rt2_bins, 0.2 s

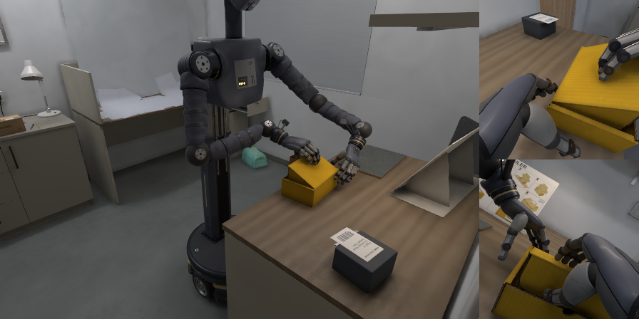R 448 38 926, 48 23 -85, 87 3 50, 53, tips 15 11 125, 21 77 126, 4 79 126, -13 80 122, -28 76 109. L 521 106 878, -44 -43 -79, -70 72 0, 96, tips 15 12 123, 21 -99 126, 4 -106 125, -12 -107 121, -28 -102 103. Base. Camera 1002 -909 1442, -64 63 -43, 70 71 -1

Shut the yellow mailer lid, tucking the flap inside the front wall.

0 127 128 128 127 130 128 124 128 128 128 128 128 128 128 128 128 128 128 128 128 128 128 128 128 128 128 128 128 0 128 128 128 128 128 128 128 128 128 128 128 128 128 128 128 128 128 128
